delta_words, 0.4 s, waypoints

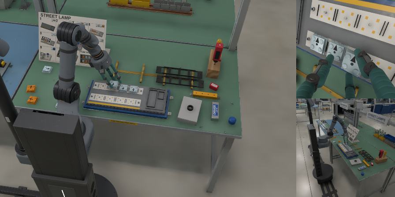R -142 1359 1284, 40 92 -6, -59 20 -78, 51. Base. Camera 1453, 3 76 65, 100 -3 0

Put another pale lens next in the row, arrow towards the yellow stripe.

R right 1 down 8 tipnear 1 ccw 1 close 6
